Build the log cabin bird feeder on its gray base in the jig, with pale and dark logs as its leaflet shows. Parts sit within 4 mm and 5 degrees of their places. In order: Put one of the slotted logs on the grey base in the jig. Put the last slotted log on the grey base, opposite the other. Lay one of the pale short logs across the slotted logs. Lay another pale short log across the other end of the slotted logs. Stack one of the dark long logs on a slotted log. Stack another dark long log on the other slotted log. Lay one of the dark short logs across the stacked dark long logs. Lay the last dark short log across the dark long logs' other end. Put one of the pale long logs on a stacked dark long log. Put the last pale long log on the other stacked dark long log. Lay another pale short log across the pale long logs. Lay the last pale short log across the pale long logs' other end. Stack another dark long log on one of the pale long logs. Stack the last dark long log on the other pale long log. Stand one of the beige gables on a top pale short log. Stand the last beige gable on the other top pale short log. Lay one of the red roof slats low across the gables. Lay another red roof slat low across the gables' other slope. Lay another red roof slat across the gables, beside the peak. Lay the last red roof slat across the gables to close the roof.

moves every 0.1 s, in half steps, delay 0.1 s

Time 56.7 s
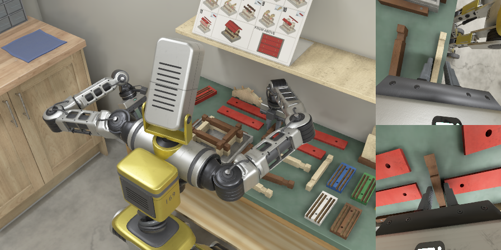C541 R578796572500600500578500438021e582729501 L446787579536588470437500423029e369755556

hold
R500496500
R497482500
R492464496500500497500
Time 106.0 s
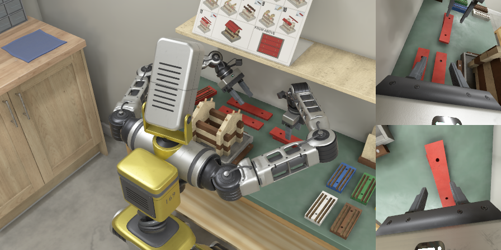C541 R595784552502600505570495572056e593724477 L555777600561562450437499422057e456744599

R508518504496498501500 L523550543
R503506500 L513540525
L505522511
hold
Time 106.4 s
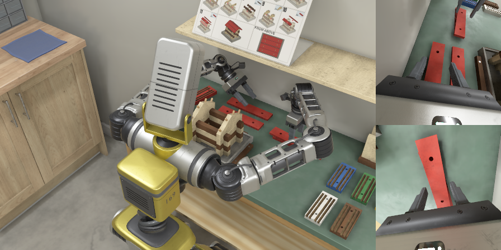C541 R597788554501600500568499573056e592727482 L560788610562560450437500422057e469750593

hold
L500500503
hold
hold
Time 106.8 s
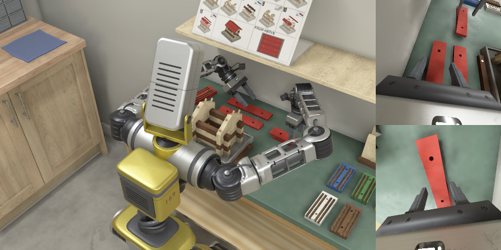C541 R597788554501600500568499573056e592727482 L561789610562561450438500422057e470750593

R500506500
R499514498
R499522498 L500500500499500498500
R500524500
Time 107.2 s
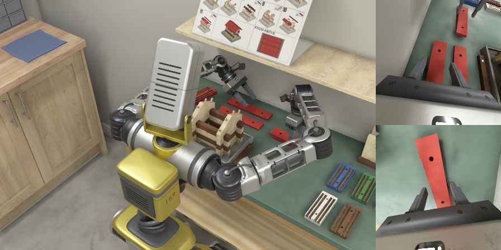C541 R597790554501600500568499573056e592727482 L561789611562561450438500422057e470750593

R500524500 L500500500500500500500
R500520500
R500516500
R500510500
